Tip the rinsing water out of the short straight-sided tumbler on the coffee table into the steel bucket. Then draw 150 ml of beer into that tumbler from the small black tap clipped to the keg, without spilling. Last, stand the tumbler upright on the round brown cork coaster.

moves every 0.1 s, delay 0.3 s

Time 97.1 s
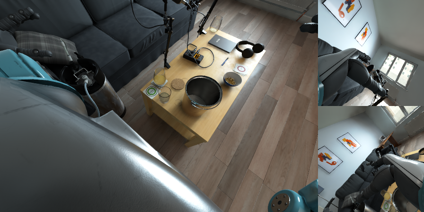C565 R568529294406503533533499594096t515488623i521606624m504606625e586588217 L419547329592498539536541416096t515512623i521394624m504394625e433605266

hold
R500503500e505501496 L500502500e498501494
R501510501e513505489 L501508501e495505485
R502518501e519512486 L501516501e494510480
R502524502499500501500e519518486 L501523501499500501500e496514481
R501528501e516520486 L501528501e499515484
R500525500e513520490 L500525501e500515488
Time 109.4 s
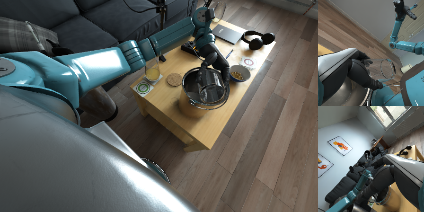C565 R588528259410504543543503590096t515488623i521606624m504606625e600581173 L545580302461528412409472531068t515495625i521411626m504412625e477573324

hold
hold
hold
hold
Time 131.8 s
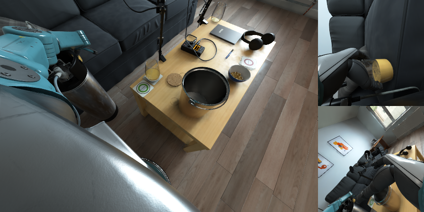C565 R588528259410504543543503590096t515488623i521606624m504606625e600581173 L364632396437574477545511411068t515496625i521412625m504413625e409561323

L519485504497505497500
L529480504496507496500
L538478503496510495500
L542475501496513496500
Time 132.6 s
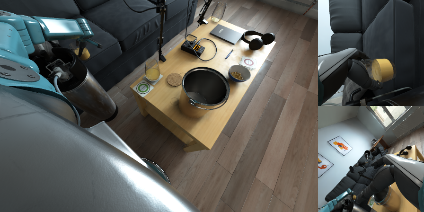C565 R588528259410504543543503590096t515488623i521606624m504606625e600581173 L384621398438577484526502404068t516496625i521412625m504413625e402549321

L550480485500517500500
L550481484500518500500
L549481483500518500500
L549481481500518499500
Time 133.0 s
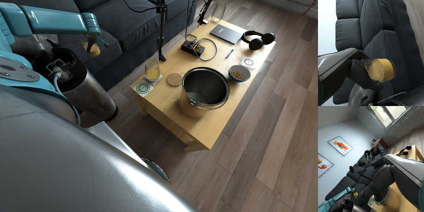C565 R588528259410504543543503590096t515488623i521606624m504606625e600581173 L403613396437578497504500400068t516496625i521412625m504413625e398541318

L549481480500518499500
L548482480500518500500
L548482480500518500500
L548482479500518500500
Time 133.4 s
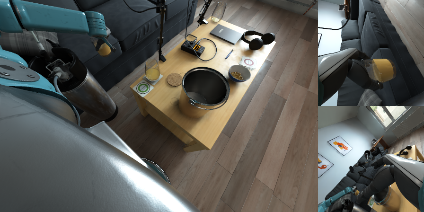C565 R588528259410504543543503590096t515488623i521606624m504606625e600581173 L426604388439578516474500403068t516496625i521412625m504413625e396536317

L548483478499518500500
L547484478499519500500
L547485477500519500500
L547485477500518500500
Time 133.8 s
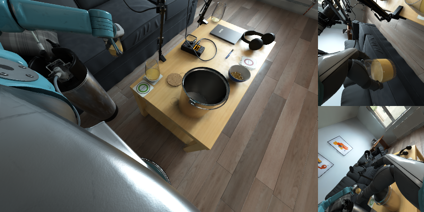C565 R588528259410504543543503590096t515488623i521606624m504606625e600581173 L447597379445577532450500414068t516496625i521412625m504413625e396536317

L548487477500518500500e513516511
L548490478500518499500
L549492479500518499500
L550495481499518500500t499462494
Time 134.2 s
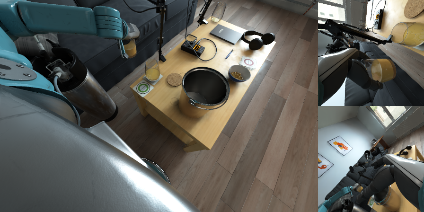C565 R588528259410504543543503590096t515488623i521606624m504606625e600581173 L465592371455577544430500428068t516496625i521412625m504413625e399541320

L551496483500518500500
L551498487500518500500
L551500490500519500500e532517512
L551505494500519499500e530514510
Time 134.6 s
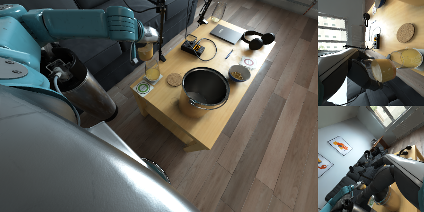C565 R588528259410504543543503590096t515488623i521606624m504606625e600581173 L489588362470578555412500453068t515496625i521412625m504413625e408550325

L549511496500519499500
L540523497500518500500
L529537498500518500500
L517546497500517499500t502463495
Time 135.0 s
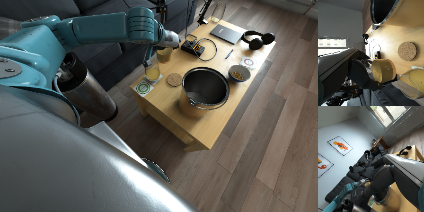C565 R588528259410504543543503590096t515488623i521606624m504606625e600581173 L509589358484578561403500475068t514496624i522412625m504413625e422558330

L508548496500515499500
L504542494500512500500
L502534493500510500500
L502524493499507500500
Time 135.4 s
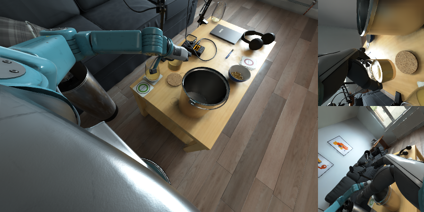C565 R585523261410504542543503590096t515488623i521606624m504606625e597576174 L520600359502578563400500503068t514496625i522412625m504413625e423559331

L500516495500504500500
L500509497500502500500
hold
hold
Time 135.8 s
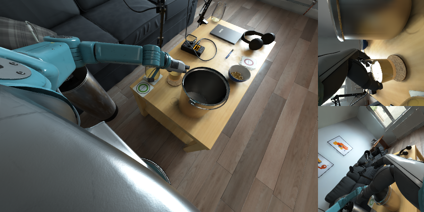C565 R585523261410504542543503590096t515488623i521606624m504606625e597576174 L522614356510578562401500516068t515496625i522412625m504413625e422564328

hold
L501503500
L502508501
L501509501
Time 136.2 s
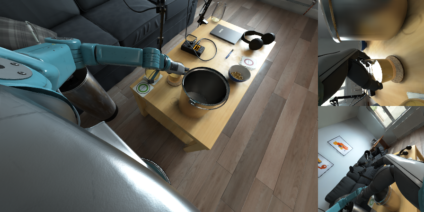C565 R585523261410504542543503590096t515488623i521606624m504606625e597576174 L522616356511578562402500517068t515496625i522412625m504413625e422565328

L501507501
L501505500
L501505500
hold
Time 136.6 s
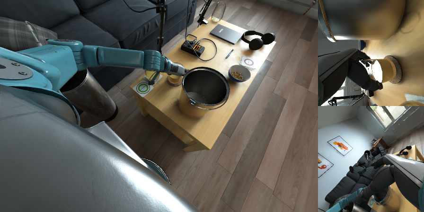C565 R585523261410504542543503590096t515488623i521606624m504606625e597576174 L522619356511578562401500517068t515496625i522412625m504413625e423566327

hold
Lt503463494i498525497
hold
hold
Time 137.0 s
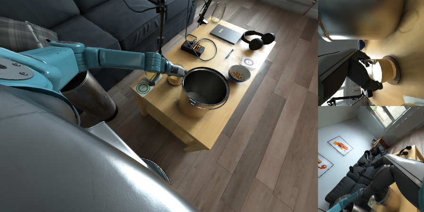C565 R585523261410504542543503590096t515488623i521606624m504606625e597576174 L523621356511578562402500517068t515496625i522412625m504413625e424567327

L500500500
L500501500
hold
hold
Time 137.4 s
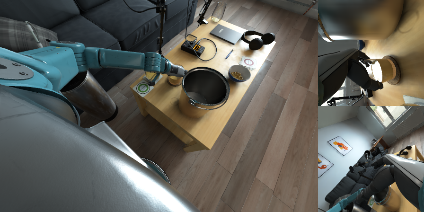C565 R585523261410504542543503590096t515488623i521606624m504606625e597576174 L523621356511578562402500517068t516496624i520412625m504413625e424567327

L500501500t500481499i500513500m501507499
Lt501500500i500500501m500501500
Lt501501500i500499500m500499500
Lt500501500i500499500m500498500
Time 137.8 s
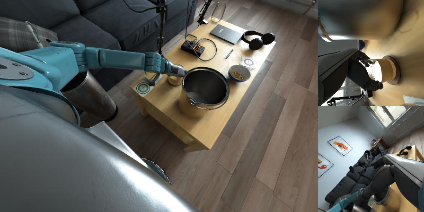C565 R588528259410504543543503590096t515488623i521606624m504606625e600581173 L526627355511578562402500518068t516496624i520412625m504413625e428573326

Lt500501500i500498500m500498500
Lt500501500i500497500m500497500
Lt500507500i500492500m500492500
L500499500t500510500i500488499m500487500
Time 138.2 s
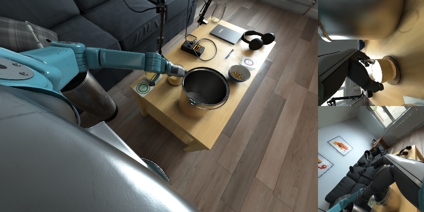C565 R588528259410504543543503590096t515488623i521606624m504606625e600581173 L527627355511578562402500518073t516499624i520410626m504411625e428573326

L500495500t500510499i501490499m500488500
L500489500t500505499
L500482500
L499476500e497485507
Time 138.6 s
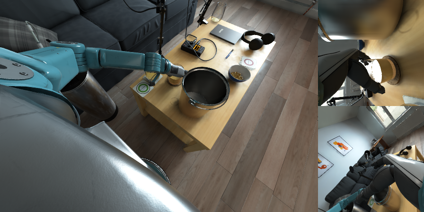C565 R585523261410504542543503590096t515488623i521606624m504606625e597576175 L523621356511578562402500517093t516508624i520399625m504401626e424567327

L496466500
L492457500
L487455499
L485460499
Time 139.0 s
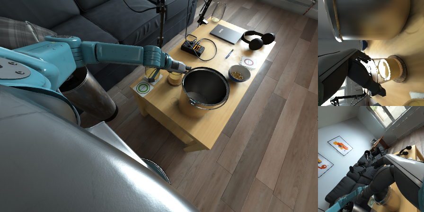C565 R585523261410504542543503590096t515488623i521606624m504606625e597576174 L522613356511578562402500517096t515511623i521396625m504396626e423564329

L487471500
L491481500
L496491500
hold
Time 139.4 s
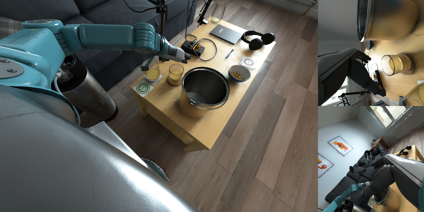C565 R585523261410504542543503590096t515488623i521606624m504606625e597576175 L517595356511578562402500517096t515511623i521396625m504396626e417554331

hold
hold
L500500500
hold
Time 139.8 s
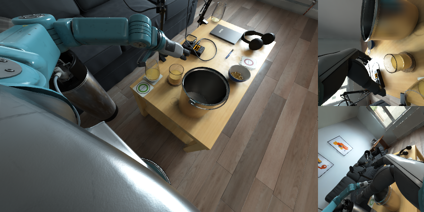C565 R585523261410504542543503590096t515488623i521606624m504606625e597576175 L515591356511578562402500517096t515511623i521396625m504396626e415551331

hold
hold
hold
hold
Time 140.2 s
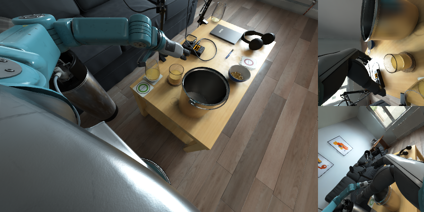C565 R585523261410504542543503590096t515488623i521606624m504606625e597576174 L515591356511578562402500517096t515511623i521396625m504396626e415551331

hold
hold
hold
hold
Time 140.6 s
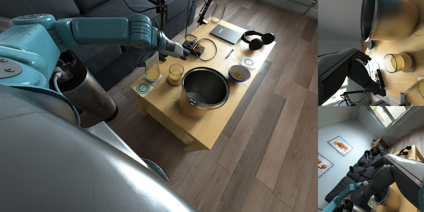C565 R585523261410504542543503590096t515488623i521606624m504606625e597576174 L515591356511578562402500517096t515511623i521396625m504396626e415551331

hold
hold
hold
hold
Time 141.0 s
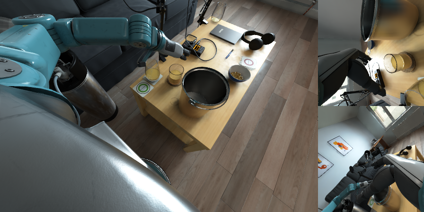C565 R585523261410504542543503590096t515488623i521606624m504606625e597576174 L515591356511578562402500517096t515511623i521396625m504396626e415551331

done
